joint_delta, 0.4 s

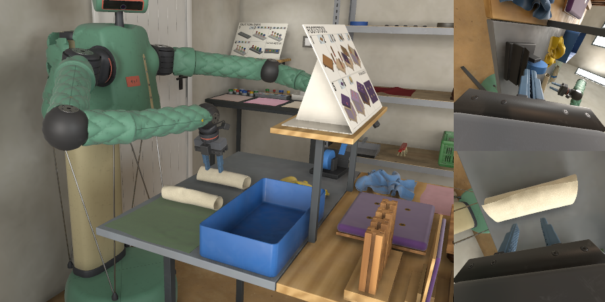R joints 75 52 -90 130 78 -72 -10, 573 -110 873, 1 26 -97, 100 -3 0, 45. L joints 83 46 -97 62 -35 76 -6, 936 348 916, -11 -78 -62, -9 -61 79, 2. Torso joints 660. Base. Camera 1311 -1423 1385, -44 85 -28, 88 47 2

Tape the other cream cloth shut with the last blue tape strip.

R500500500499500500500500 L570497433569366452598498 B500500500
